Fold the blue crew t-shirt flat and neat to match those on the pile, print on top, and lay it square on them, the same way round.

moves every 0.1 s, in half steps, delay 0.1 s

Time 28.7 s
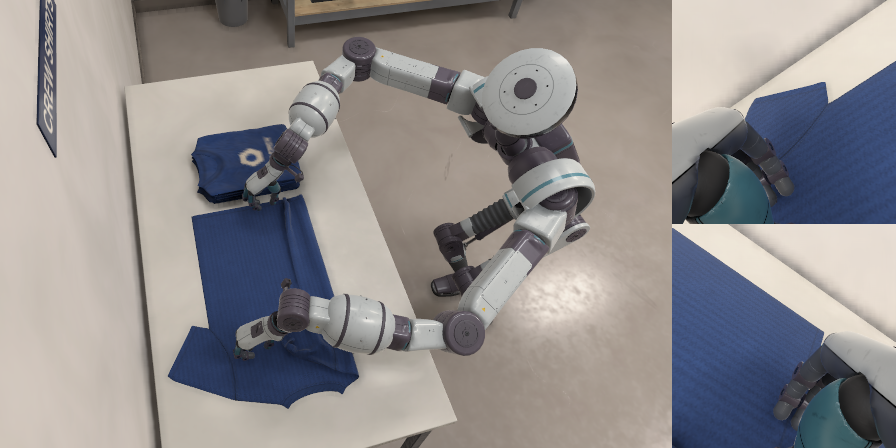C555 R468867528507600502404507472028t521534653i530583654m506582655e543802638 L474868400507600502596493528027t521465653i530418654m506418654e607833400

R532478511496500508500t500501500i500498500m500498500 L545478514498500508500t500502501i500499501m500501501e552502464
R539488514498500506500t500503500m500498500 L551488518498500506500t500499501i500502501m500503501
R549496516498500504500t501511497i500494498m500496498e515492531 L561496519t500497500i500502500m500501500
R555498518t499500500i500499500m500498500 L567498521t501485496i500510497m500505498
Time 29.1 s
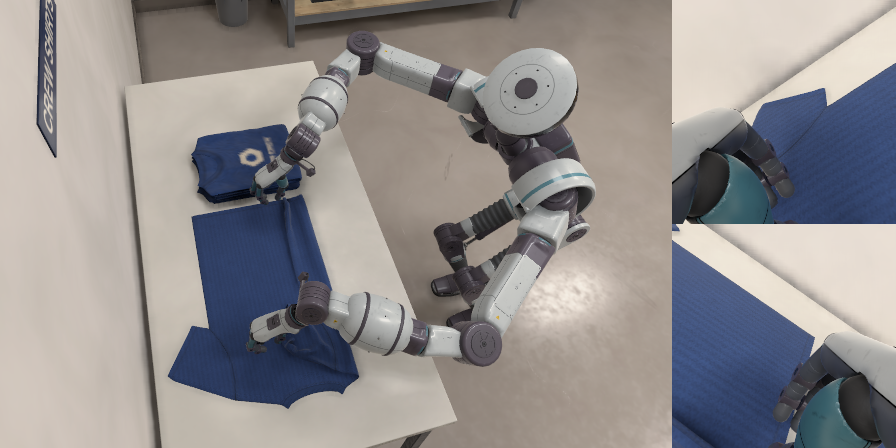C555 R474862530501600500404501471022t522538653i530580654m506580654e546800645 L483863402500600500596500528024t521464653i530419655m506420655e618834392

R561500519t499499500m500500501 L571500523t500499500i500502500m500502500
R561500519t500503499i500498500m500499500 L571502523t500497500i500502500m500502500
R555506516t500497501i500501501m500499500 L565510521t499506502i500497502m500500501
R547510514502500498500t500499501i500498500m500496500 L555516516t500501501i500501501m500502500e547502480
